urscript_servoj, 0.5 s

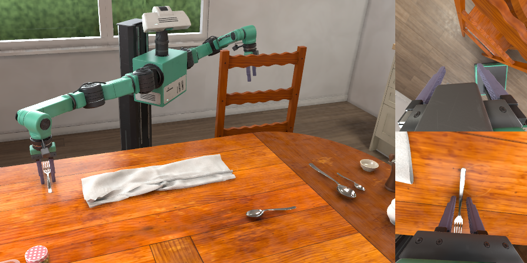R joints 97 118 -83 24 -103 92 -51, -12 -720 757, 0 0 -100, -68 -73 0, 26. L joints 104 82 -74 123 100 -108 42, 403 329 917, 17 5 -98, 0 -100 -5, 80. Torso joints 568. Camera 937 -1568 1552, -36 82 -45, 91 42 4
servoj([1.6936, 2.0560, -1.4531, 0.4157, -1.7958, 1.6087, -0.8972]) # right
rq_move(173) # right
servoj([1.8225, 1.4333, -1.2998, 2.1510, 1.7457, -1.8892, 0.7364]) # left
rq_move(0) # left
set_torso([0.568])

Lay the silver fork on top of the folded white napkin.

servoj([1.6925, 2.0553, -1.4530, 0.4138, -1.7958, 1.6087, -0.8986]) # right
rq_move(255) # right
